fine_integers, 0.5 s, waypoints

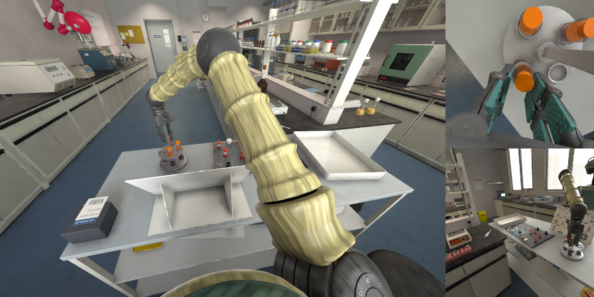R 910 -238 148, -6 -2 -100, -28 96 0, 28. Base. Head -37 36. Camera 121 -54 607, 65 -49 -59, -60 -80 0
90982,-23800,14753,4302,-30457,136,2827,0,0,0,-6461,6270

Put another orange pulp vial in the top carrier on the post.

91010,-23772,13993,4304,-30468,138,1226,9,0,2,-6454,6271
